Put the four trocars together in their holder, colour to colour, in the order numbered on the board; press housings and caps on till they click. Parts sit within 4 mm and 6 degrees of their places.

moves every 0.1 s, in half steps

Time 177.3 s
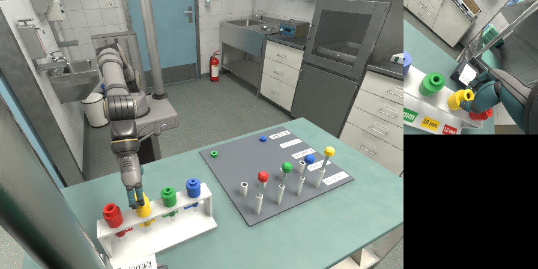C535 R461608336500600500518499402022t512520604i518555605m503555605e426552435

hold
hold
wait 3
Rt501503499i500498499m500498499
R500498500t500499500i500500501m500499500
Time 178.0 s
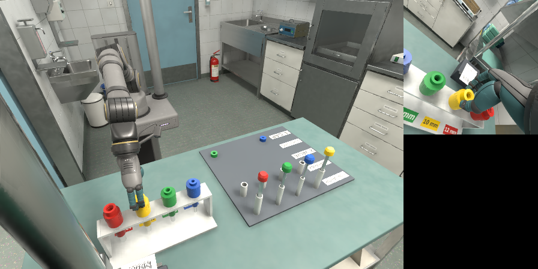C535 R461609336500600500518500402023t512520604i518555605m503555605e426552435

R500496500i500501500m500501500
R500494500t500499500i500502500m500502500
R500486500501500498500t500498500i500503500m500503500
R499476502502500497500t500497500i500503500m500503500
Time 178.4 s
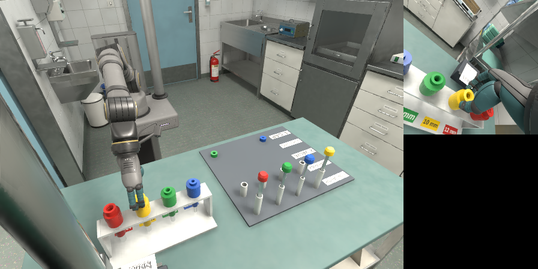C535 R461608336500600500518500402027t512518604i518557605m503557605e426552435

R495472511501500496500t500497500i500504500m500505500
R492472521501500496500t500499500
R491484530502500494500t501500500
R491492533502500494500i500501500
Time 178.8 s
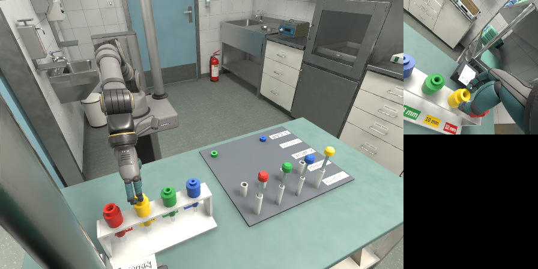C535 R461604339503600500518500402033t512516604i518561605m503562606e425549437

R495500524i500501500
hold
R499500504
hold
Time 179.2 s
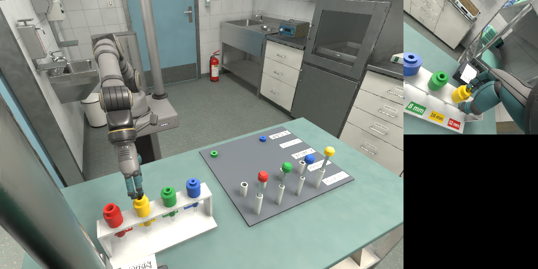C535 R460604342505600501518500402033t512516604i518562605m503562606e423546440

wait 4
R499500502
hold
hold
R500500500
hold
hold
R498504499
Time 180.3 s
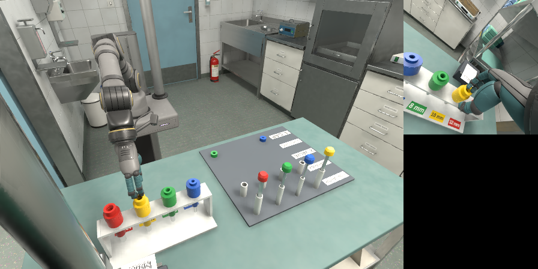C535 R460604342505600501518500402033t512516604i518562605m503562606e423546440

R498508499
R498516499
R500520500
R500526500
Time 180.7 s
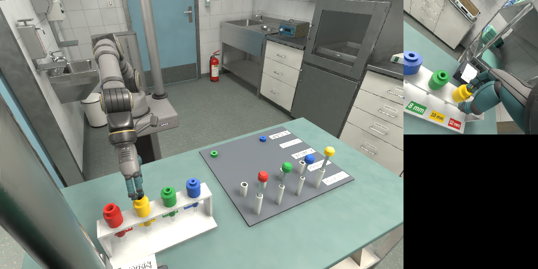C535 R460605342505600500518499402033t512516604i518562605m503561605e423546440

R499534502
R500538500
R499542502m500502501
Rm501502502
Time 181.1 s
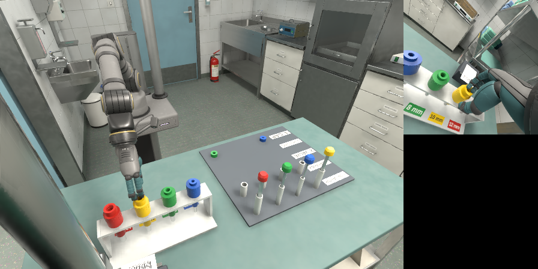C535 R460606342505600498518497402032t512516604i518561605m503560604e423545440

R499542502m501503502
Ri500502501m501503503
Rm500504503
hold
Ri499503502m500505504
R500528503m500506504
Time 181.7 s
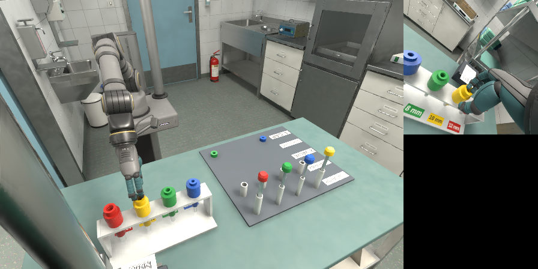C535 R460606342506600496518495402032t513516604i518561605m503560604e423545440

R500508503e492506494
R499500502
R500498500m501506503
Ri500502500
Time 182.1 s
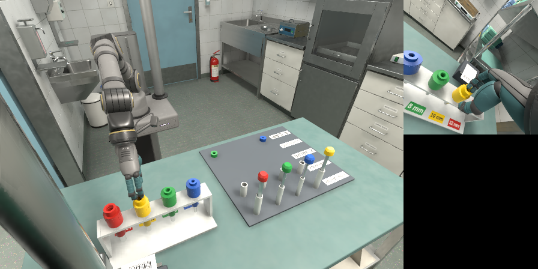C535 R460605342505600500518499402034t513516604i517563606m504562606e422546440

R500502500i500500499
Ri500499499
hold
Rt500498500i500502500m500506501
R501500498t500492500i500507500m500513500
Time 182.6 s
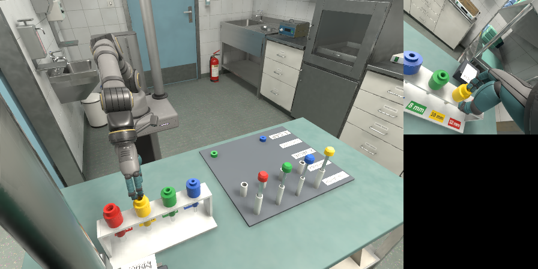C535 R460605342504600500518500402035t513516604i517563605m504564607e422546440

R501494498t500491500i500508500m500515499
R503484500m500515499
R504470505500498500500m500504499
R517460524500488500500m500496499
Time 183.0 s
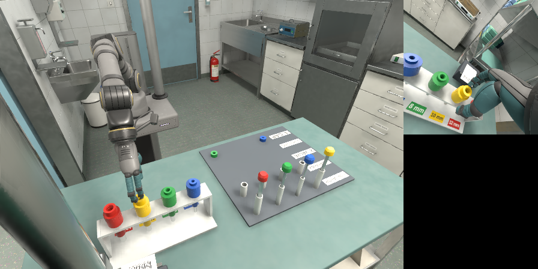C535 R461603343505600501518500402055t512508604i517571605m504579606e422545440

R534458546499478502500m500493500
R556472574499468502500m500495500
R574490594499464502500
R581514604500462503500
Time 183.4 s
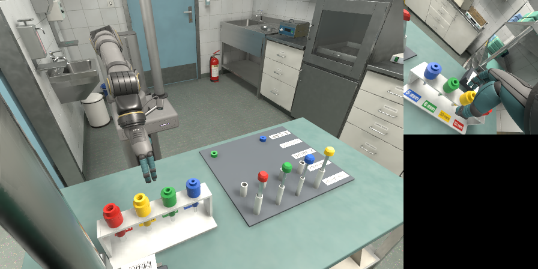C535 R468597353504600501533499405052t512507604i517571605m504572606e422540446

R584530606500464503500
R584542606502464501500
R584548606500466500500
R582552606500466500500
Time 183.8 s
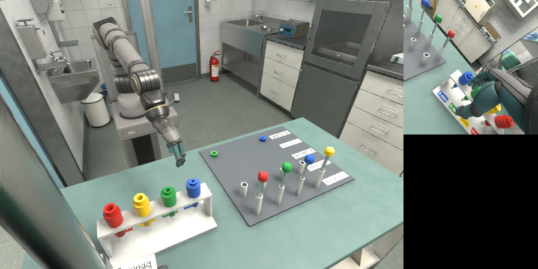C535 R482603370502600501551500414052t512507604i517571605m504572606e423535453

R580554605500466500500
R575556605500464500500
R574558606500464500500
R569560607500464500500
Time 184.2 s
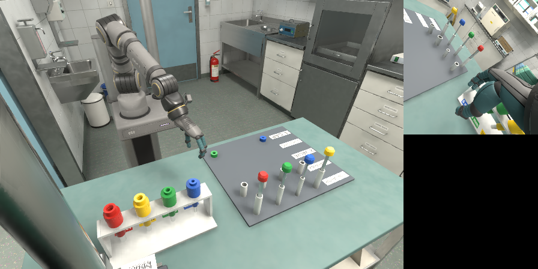C535 R495613388502600501568499426052t512507604i517571605m504572606e425534456

R568562609499462502500
R558566609499462502500
R550572609499462502500
R542578603500462500500
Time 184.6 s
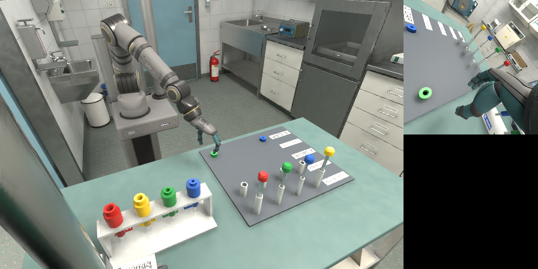C535 R506623406501600500582500443052t512507604i517571605m504572606e429534457

R536580591500464500500
R524576566500472500500
R514566542
R505544521502492501500
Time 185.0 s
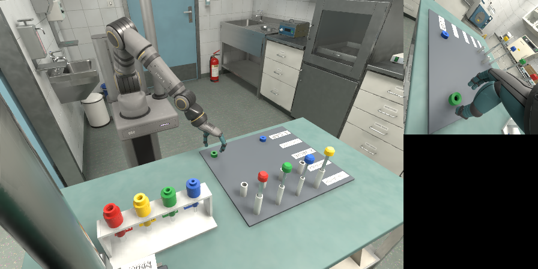C535 R511636419500600500591500458052t512507604i517571605m504572606e434537454

hold
hold
hold
hold
hold
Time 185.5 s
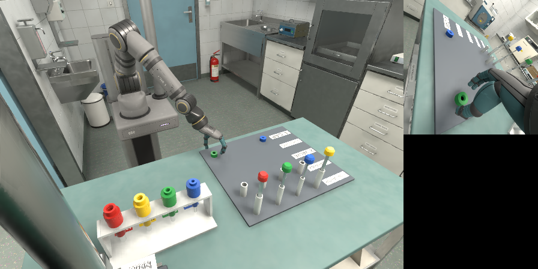C535 R511639420500600500591500459052t512507604i517571605m504572606e435538453

hold
R500518497t500506500i500495500m500494500
R500534497t500511500i500489500m500489500
R500538497t500512500i500488500m500488500
R500526497t500511500i500488500m500487500
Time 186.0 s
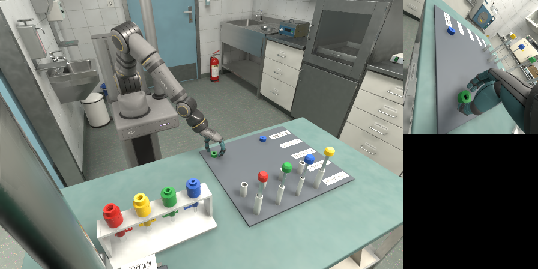C535 R511643420500600500591500459034t512516604i517562606m504562606e438539452

Rt500510500i500494500m500494500
Rt500503500i500494500m500494500
Rt500500499i500498499m500499499
Rt501505498i500495498m500497498
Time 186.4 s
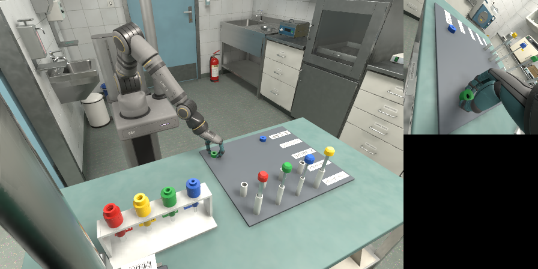C535 R511645420500600500591500459024t513520605i517555605m504556606e439540452

Rt501510497i500494498m500497498
hold
R498488499t501510498i500494499m500497499
R496466495500502500500m500496499
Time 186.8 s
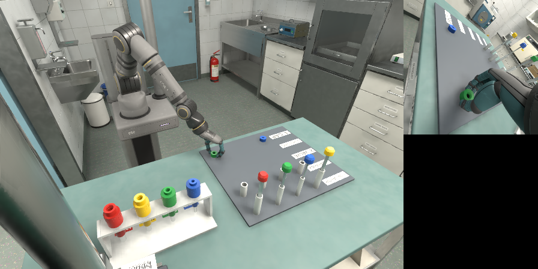C535 R511644420500600500591500459022t513521604i518555605m504556605e439540452

R492440480498508499500
R482420456498518499500
R472410432500528500500
R465408411500534500500
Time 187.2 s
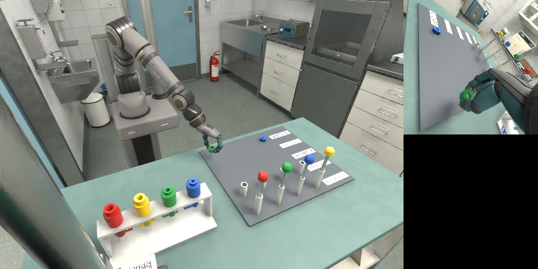C535 R508631412500600500586500449022t513521604i518555605m504556605e433536455

R459412398500538500500
R454416392500538500500
R452422388500536500500
R450424387500536500500
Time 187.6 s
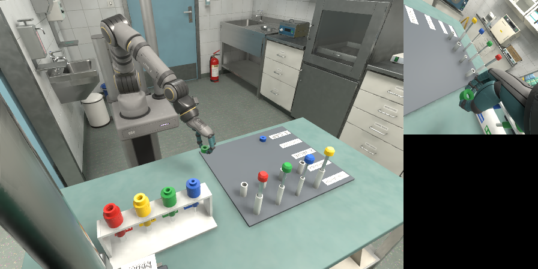C535 R501618395500600500574500432022t513521604i518555605m504556605e428534457

R447428384500534500500e485508482
R444432385500534500500e487512476
R443434384500532500500
R443438384500532500500
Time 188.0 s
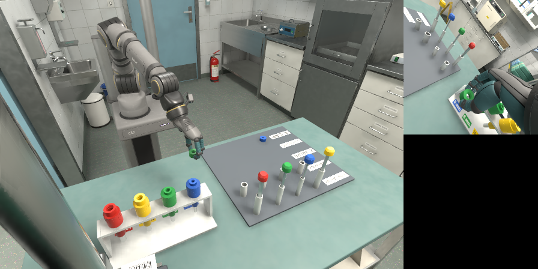C535 R492606375500600500559500419022t513521604i518555605m504556605e426536453

R440444380498534499500
R440452377498534499500
R440468380497536500500
R444490382499538502500
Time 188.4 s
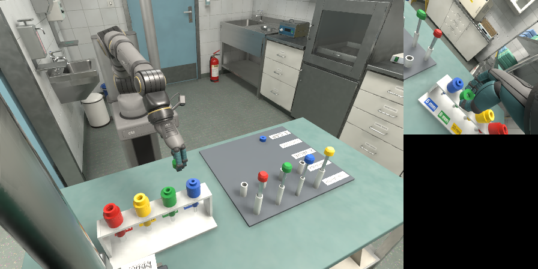C535 R482599355500600500542500409022t513521604i518555605m504556605e427541445

R454514402499534502500
R466534430500526500500
R482536460498514499500
R490524483
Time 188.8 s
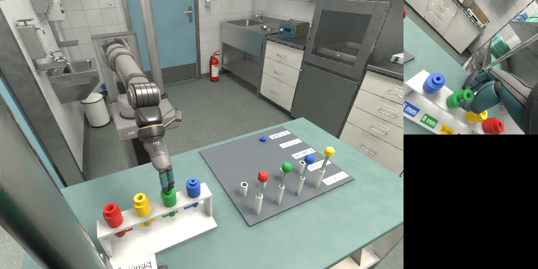C535 R477604344500600500529500404022t513521604i518555605m504556605e431550438

R497510493497502500500
R498502499
hold
hold
R500504500
